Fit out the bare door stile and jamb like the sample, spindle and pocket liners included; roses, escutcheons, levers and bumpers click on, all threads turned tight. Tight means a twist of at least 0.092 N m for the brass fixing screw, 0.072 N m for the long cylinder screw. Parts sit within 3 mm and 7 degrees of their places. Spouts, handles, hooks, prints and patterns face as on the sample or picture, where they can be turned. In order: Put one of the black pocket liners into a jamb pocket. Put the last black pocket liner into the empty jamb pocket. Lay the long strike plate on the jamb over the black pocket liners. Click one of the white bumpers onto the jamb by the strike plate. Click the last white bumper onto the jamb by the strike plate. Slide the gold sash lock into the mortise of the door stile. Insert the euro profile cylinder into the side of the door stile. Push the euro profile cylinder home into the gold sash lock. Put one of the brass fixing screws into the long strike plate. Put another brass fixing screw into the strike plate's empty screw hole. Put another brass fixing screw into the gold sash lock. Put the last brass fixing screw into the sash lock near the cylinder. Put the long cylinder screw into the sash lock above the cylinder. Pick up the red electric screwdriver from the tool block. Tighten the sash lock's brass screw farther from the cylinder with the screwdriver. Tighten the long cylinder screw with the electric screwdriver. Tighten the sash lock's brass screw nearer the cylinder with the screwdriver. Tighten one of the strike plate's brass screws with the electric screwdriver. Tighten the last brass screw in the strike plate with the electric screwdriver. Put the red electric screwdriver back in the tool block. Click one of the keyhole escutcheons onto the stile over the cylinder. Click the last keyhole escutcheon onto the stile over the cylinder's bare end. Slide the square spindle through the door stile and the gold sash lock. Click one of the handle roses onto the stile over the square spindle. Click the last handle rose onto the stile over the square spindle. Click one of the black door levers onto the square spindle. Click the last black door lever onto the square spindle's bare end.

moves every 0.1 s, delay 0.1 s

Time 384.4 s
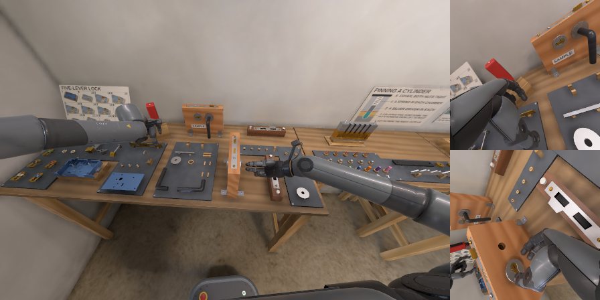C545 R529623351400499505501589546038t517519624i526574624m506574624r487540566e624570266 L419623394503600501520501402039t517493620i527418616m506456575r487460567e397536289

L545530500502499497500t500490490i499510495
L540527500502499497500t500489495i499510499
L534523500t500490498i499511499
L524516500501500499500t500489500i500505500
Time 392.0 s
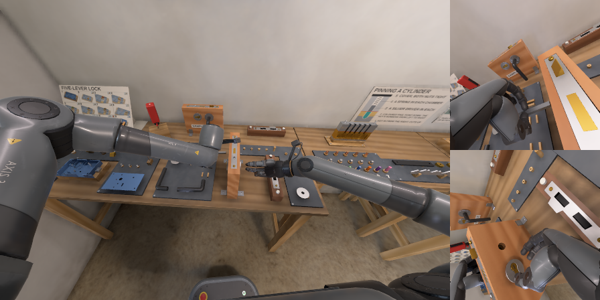C545 R529623351400499505501589546038t517519624i526574624m506574624r487540566e624570266 L488624370500600503527503404000t517465607i525446609m506455563r486457556e420540305

L514497499502504502500
L511498500501503501500
L508498500501502500500
L504499500
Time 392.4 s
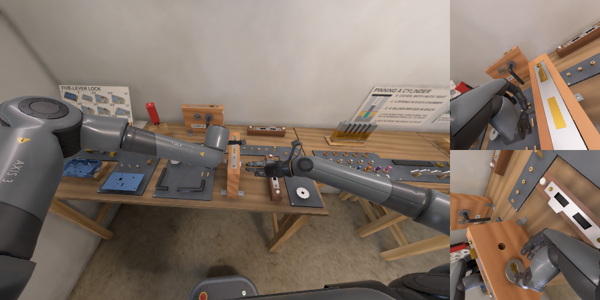C545 R529623351400499505501589546038t517519624i526574624m506574624r487540566e623570266 L493623370499600505522505402000t517465607i525446609m506455563r486457556e423540306

hold
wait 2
L501500500
L502500500500501500500
L503500500
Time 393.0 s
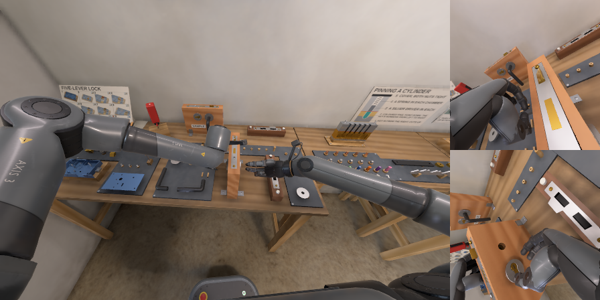C545 R529623351400499505501589546038t517519624i526574624m506574624r487540566e624570266 L494623370499600506521506402000t517465607i525446609m506455563r486457556e424541306

hold
L502500500
hold
L501500499
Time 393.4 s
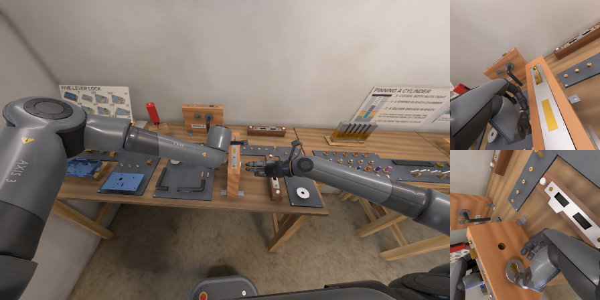C545 R529623351400499505501589546038t517519624i526574624m506574624r487540566e624570266 L495623370499600506520506402000t517465607i525446609m506455563r486457556e425541306

L501500499
L503500500
L504500500
L505500499
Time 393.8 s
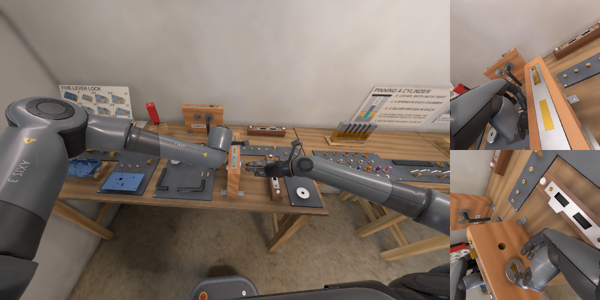C545 R529623351400499505501589546038t517519624i526574624m506574624r487540566e624570266 L496623370499600506520506402000t517465607i525446609m506455563r486457556e425541307

L505499499
L505499500e507498502
L505500500
L504500499
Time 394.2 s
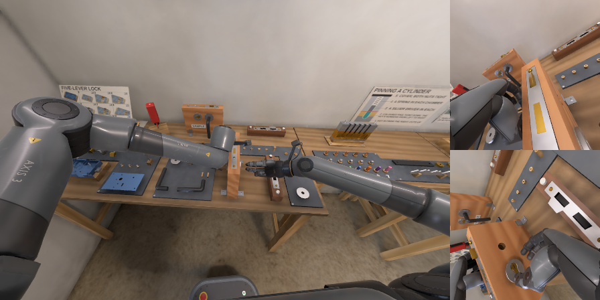C545 R529623351400499505501589546038t517519624i526574624m506574624r487540566e624570266 L498623370499600506521506402000t517465607i525446609m506455563r486457556e427541307

hold
hold
hold
Lt501498499i500503498
Lt500500499i500501500
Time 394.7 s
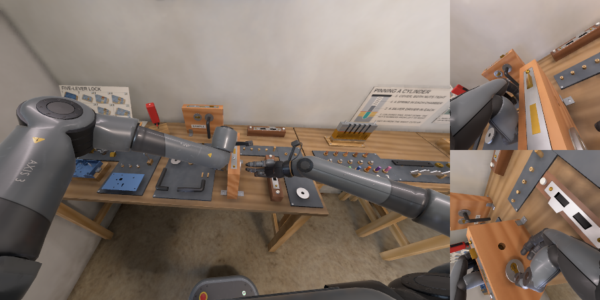C545 R529623351400499505501589546038t517519624i526574624m506574624r487540566e624570266 L499624370499600506520506402000t517465607i525446609m506455563r486457556e428541307

Lt500501500i500499500
Lt500502500i500498500
Lt500503500i500497500
Lt500504500i501494500m500501505r500502504
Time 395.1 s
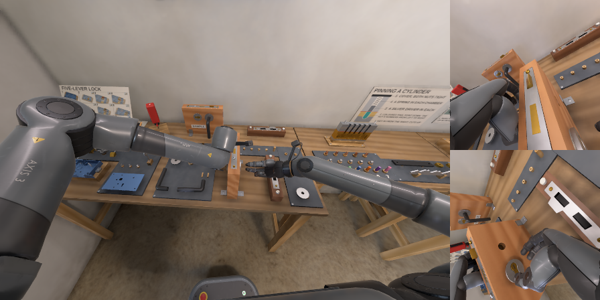C545 R529623351400499505501589546038t517519624i526574624m506574624r487540566e624570266 L499623370499600506520506402000t517465607i525445609m506455563r486457556e428541307

Lt500502500m500502507r500503506
Lm500502508r500502507
Lm500500506r500500506
Lm500499504r500500504
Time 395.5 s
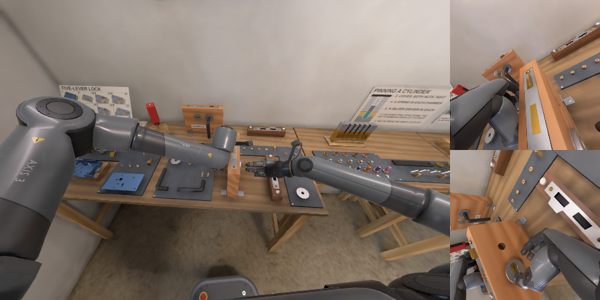C545 R529623351400499505501589546038t517519624i526574624m506574624r487540566e624570266 L499623370499600506520506402004t517468607i525439609m506457571r487460563e428541307

L496501500500499500500m500499503r500500503
L490502500499498500500
L483504500499498500500
L479505500499497499500
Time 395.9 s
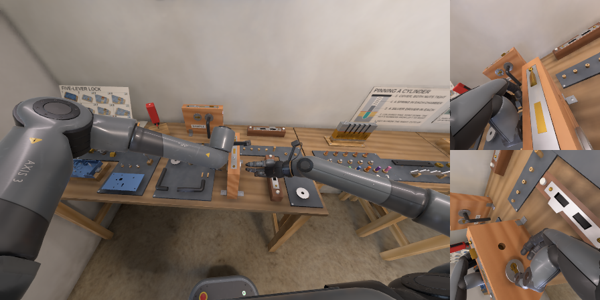C545 R529623351400499505501589546038t517519624i526574624m506574624r487540566e623570266 L496624370499600505522505403004t517468607i525439609m506456574r487460567e427541307

L478505500499497499500
L482504500499497499500e490498496
L488502500
hold
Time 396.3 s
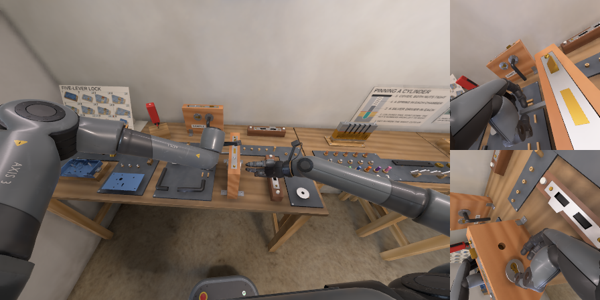C545 R529623351400499505501589546038t517519624i526574624m506574624r487540566e624570266 L489626370500600504526503404004t517468607i525439609m506456575r487460567e421541305

hold
hold
Lt500495500i499505500
hold
Li499505500
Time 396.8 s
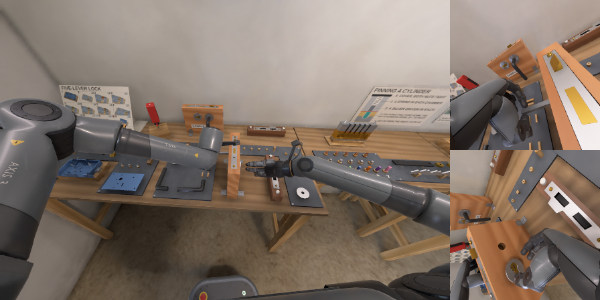C545 R529623351400499505501589546038t517519624i526574624m506574624r487540566e624570266 L488626370500600503526503404003t517468607i525440609m506456575r487460567e420541305

L500500499t500497500i499505500
Lt500501500i500501499
Lt501498498i500503497m500500498r500500498
Lt501496497i500505496m500500497r500500497
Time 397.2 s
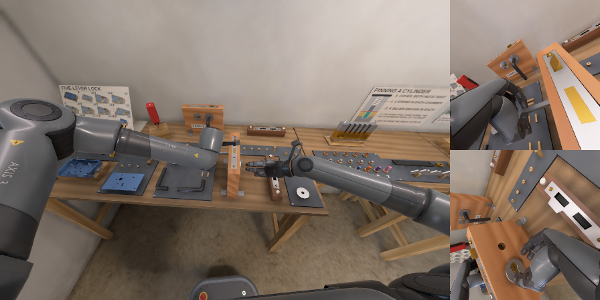C545 R529623351400499505501589546038t517519624i526574624m506574624r487540566e624570266 L488626369500600503526503404000t517465608i525444610m506456575r487460567e420541305

hold
Lt501495498m500500497r500500497
Lm500500497r500500497
Lm500500497
